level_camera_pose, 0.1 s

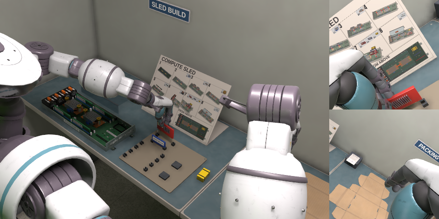R 266 602 614, 0 100 0, 67 0 75, 119, tips 21 -14 152, 30 130 154, 6 130 155. L 20 1028 1261, 3 100 4, -67 6 -74, 0, tips 21 -48 153, 35 -67 155, 10 -69 154. Base. Camera 1133, 1 60 80, 100 -2 0
R567650404500600500567500575119t500500500i500500500m500500500 L505757565503600504433506426000t500500500i500500500m500500500 B500500500

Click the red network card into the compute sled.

L504756565t504469486i494517492m498513493
